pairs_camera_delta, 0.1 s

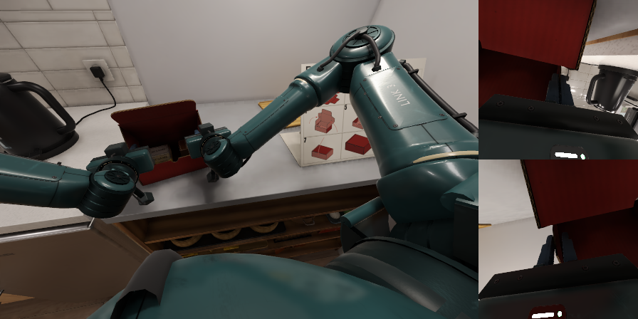R -116 -82 491, -41 -38 83, -90 30 -30, 16. L -292 -28 436, -37 -40 84, -92 27 -28, 2. Base. Head -24 44. Camera 1262, 0 -72 -69

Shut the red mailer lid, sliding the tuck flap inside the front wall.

R: position x=+16 y=+6 z=-25 rotation rx=-0.5 ry=+0.1 rz=-3.4 grip=+7 | L: position x=+0 y=+0 z=+2 rotation rx=-0.2 ry=+0.4 rz=+0.0 grip=-2 | base forward=+0 left=+0 turn_left=+0.0
